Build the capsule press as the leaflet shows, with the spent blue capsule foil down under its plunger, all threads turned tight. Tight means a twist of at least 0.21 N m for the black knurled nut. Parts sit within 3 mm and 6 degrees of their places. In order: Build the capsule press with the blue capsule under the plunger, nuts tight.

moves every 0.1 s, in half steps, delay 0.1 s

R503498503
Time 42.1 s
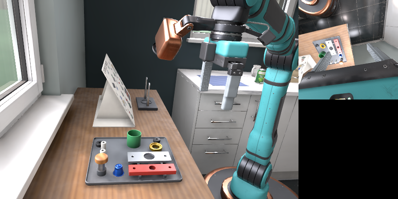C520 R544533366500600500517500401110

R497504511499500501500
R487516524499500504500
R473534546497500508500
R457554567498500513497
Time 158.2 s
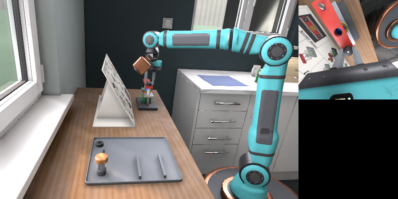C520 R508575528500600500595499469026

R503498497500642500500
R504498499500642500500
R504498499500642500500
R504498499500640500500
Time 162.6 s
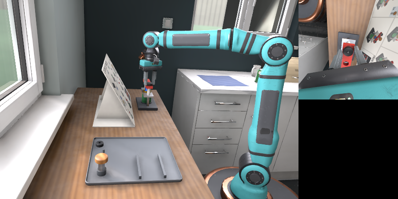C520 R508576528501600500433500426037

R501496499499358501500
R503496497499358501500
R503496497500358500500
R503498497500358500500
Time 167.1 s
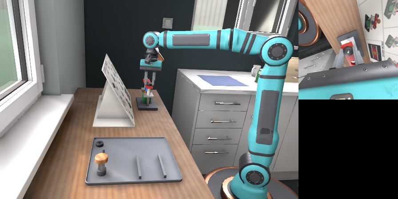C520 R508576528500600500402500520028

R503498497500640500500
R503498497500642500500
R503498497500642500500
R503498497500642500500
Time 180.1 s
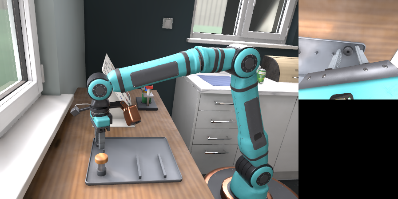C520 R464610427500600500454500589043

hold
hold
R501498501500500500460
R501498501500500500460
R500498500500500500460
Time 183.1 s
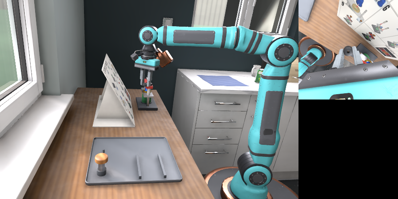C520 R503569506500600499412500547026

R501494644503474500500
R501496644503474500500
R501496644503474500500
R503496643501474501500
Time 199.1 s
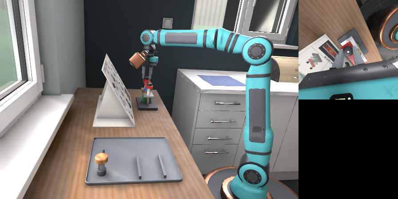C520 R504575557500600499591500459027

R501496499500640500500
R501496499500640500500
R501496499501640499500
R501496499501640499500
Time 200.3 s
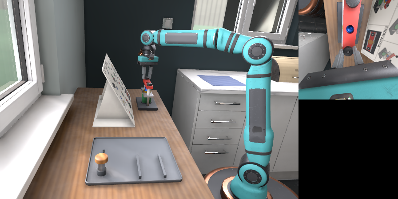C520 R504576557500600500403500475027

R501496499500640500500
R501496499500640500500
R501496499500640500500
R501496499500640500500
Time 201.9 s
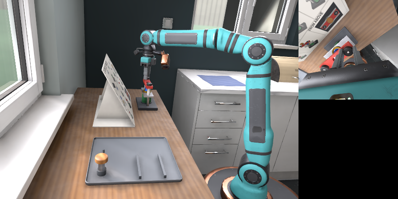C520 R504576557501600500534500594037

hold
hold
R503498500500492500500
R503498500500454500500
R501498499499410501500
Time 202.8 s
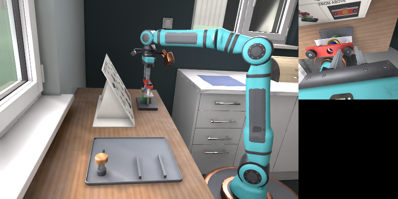C520 R504576557500600500446500584037

R503498497501360501500
R504498499501360501500
R501496499501360501500
R501496499500360500500
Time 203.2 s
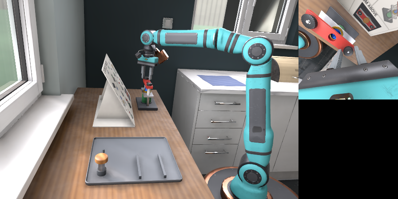C520 R504576557500600500401500517037

R501496499500360500500
R503498497501360501500
R504498499501362501500
R504496499501362501500
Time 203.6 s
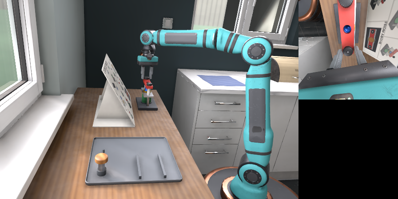C520 R504576557500600500415500448037

R501496499500360500500
R501498499499360501500
R501498499499360501500
R504498499499360501500
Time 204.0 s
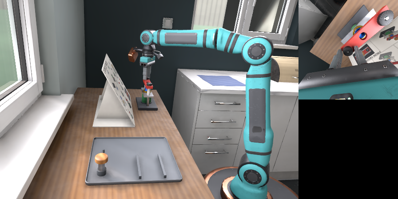C520 R504576557500600500490500401037

R504496499500360500500
R501496499500360500500
R501496499499360501500
R501498499499360501500
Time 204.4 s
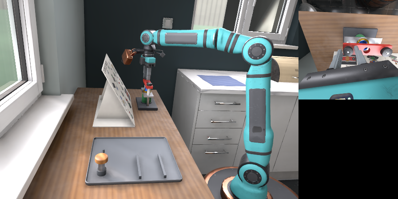C520 R504576557500600500566500425037

R503498500499362501500
R503498497500362500500
R501496499500360500500
R501496499500368500500
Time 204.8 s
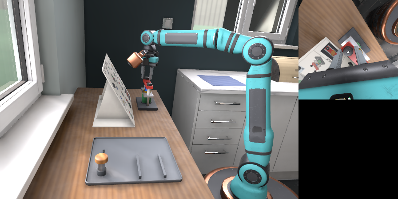C520 R504576557500600500599500487037

R501496499500406500500
R504498499500450500500
hold
R503498497500496500463
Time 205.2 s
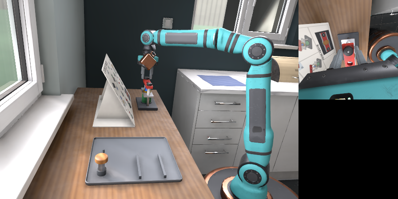C520 R504576557500600500596500528037

R501496499
hold
hold
R501496499500508500500
R501496499500546500500
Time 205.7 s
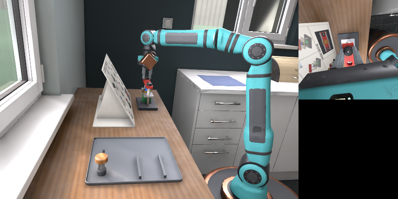C520 R504576557500600500596500528026

R501498499500590500500
R501498499500622500500
R501498499500634500500
R501498499500638500500
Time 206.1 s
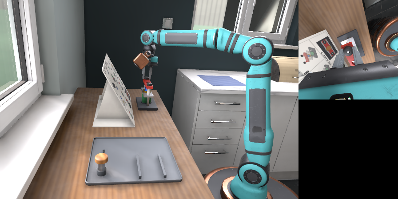C520 R504576557500600500595500468026

R501496499500640500500
R501496499500640500500
R501498499500640500500
R503498497500640500500
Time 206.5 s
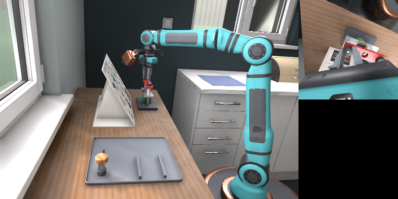C520 R504576557500600500550500414026

R503498497500640500500
R503498497499640499500
R503498497499640499500
R503498497499640499500
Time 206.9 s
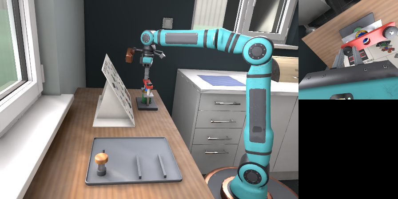C520 R504576557500600500471500404026

R503498497500638500500
R503498497500638500500
R503498497500640500500
R503498497499640501500
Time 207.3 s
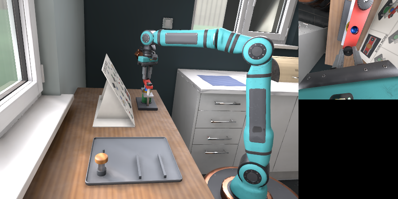C520 R504576557500600501406500465026

R503498497499640501500
R501498499499640501500
R501496499499640501500
R501496499499640501500
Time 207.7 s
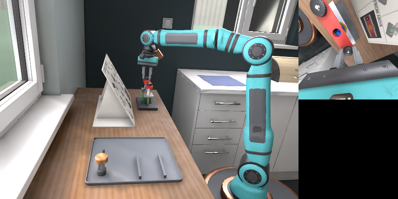C520 R504576557500600501407500536026

R501498499499640501500
R501498499499640501500
R501498499500640500500
R501498499500640500500
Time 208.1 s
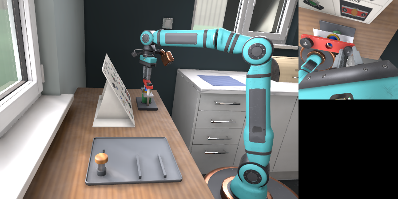C520 R504576557501600500463500593026

R501498499500632500500
R501498499500594500500
R501496499501550501500
hold
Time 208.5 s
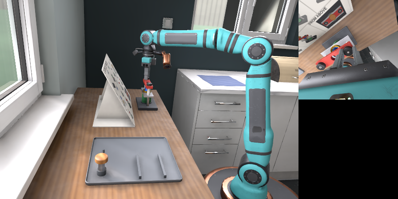C520 R504576557501600500530500595026

hold
hold
hold
R501496499501500501511
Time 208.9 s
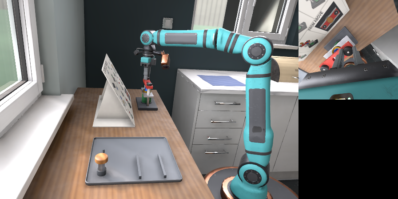C520 R504576557501600500534500594026

hold
hold
hold
R503498497500476500500
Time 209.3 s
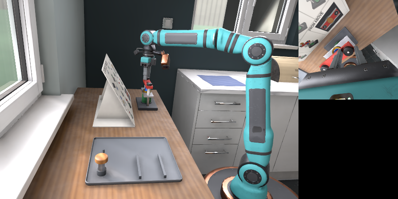C520 R504576557500600500534500594037

R503498497500432500500
R501498499500392500500
R503498500500370500500
R503498500500362500500
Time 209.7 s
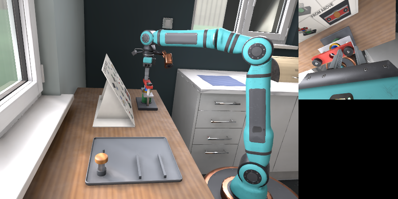C520 R504576557500600500474500597037

R503496497500360500500
R503496497501360501500
R501496499501360501500
R501498499501360501500
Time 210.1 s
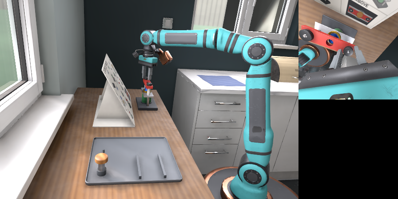C520 R504576557500600500417500555037

R501498499501360501500
R503498497501360501500
R504496499500360500500
R504496499500362500500
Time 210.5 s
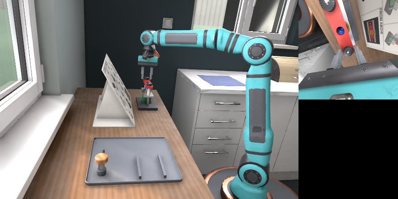C520 R504576557500600500406500466037

R501496499500362500500
R501498499500360503500
R501496499500360503500
R504498499499360501500
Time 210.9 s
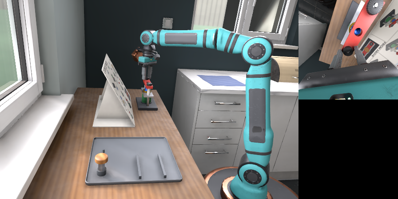C520 R504576557500600500460500408037

R504496499500360500500
R501498499500360500500
R501496499499360501500
R501498499499360501500
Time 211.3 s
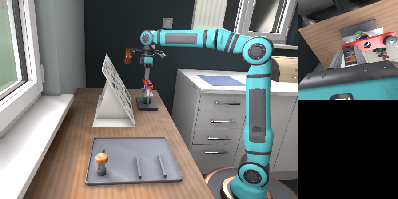C520 R504576557500600500531500405037

R503498500499362501500
R503498497500362500500
R503496497500360500500
R503496497500360500500
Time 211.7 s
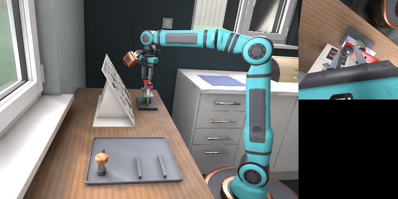C520 R504576557500600500590500457037

R503496500500360500500
R503498500500386500500
R501498499500428500500
hold
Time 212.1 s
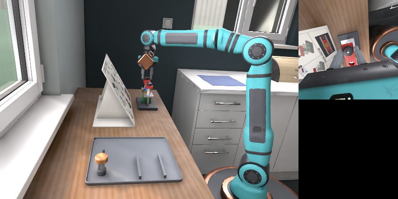C520 R504576557500600500597500524037

hold
R501496499500498500463
hold
hold
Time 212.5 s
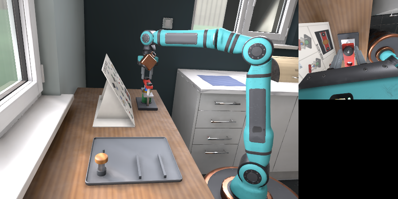C520 R504576557500600500596500529027

hold
R501496499500526500500
R501498499500570500500
R501498499500608500500
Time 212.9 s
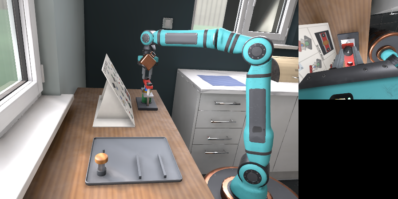C520 R504576557500600500599500515027

R501498499500630500500
R501498499500638500500
R501498499500640500500
R501498499500640500500
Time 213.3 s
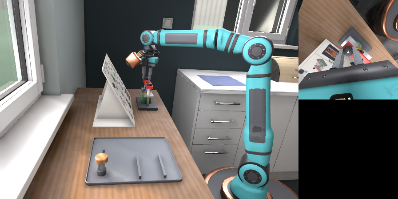C520 R504576557500600500574500433027

R501498499500640500500
R501498499500640500500
R503498497500640500500
R503498497500640500500
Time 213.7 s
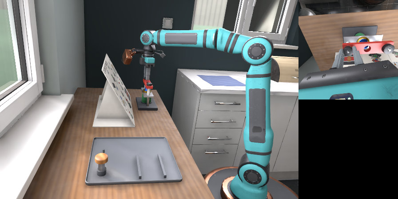C520 R504576557500600500501500400027

R503498497500640500500
R503498497500638500500
R503498497500638500500
R501498499500640500500
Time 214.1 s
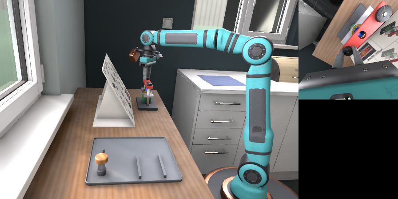C520 R504576557500600500435500424027

R501498499500640500500
R501498499500640500500
R503498497500640500500
R503498497500640500500
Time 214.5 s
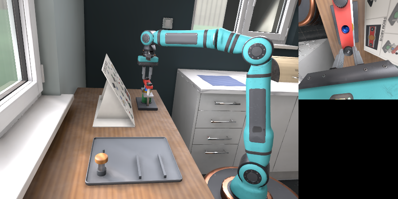C520 R504576557500600500400500506027

R503498497500640500500
R503498497500640500500
R501498499500640500500
R501498499500640500500
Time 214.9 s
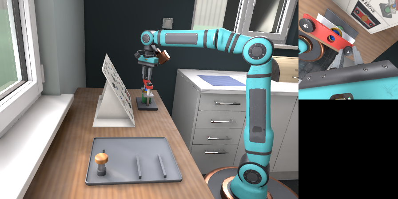C520 R504576557500600500429500570027

R501498499500640500500
R501498499500640500500
R501498499500640500500
R501498499500614500500
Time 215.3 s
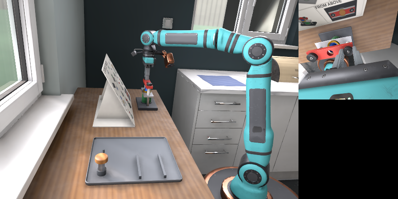C520 R504576557500600500503500600027

R501498499500572500500
hold
hold
hold
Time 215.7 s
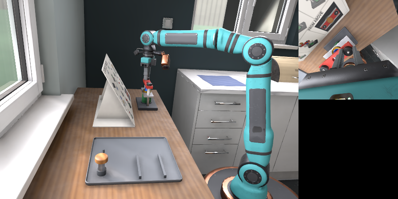C520 R504576557500600500534500594027

hold
R501496499500500500510
hold
hold
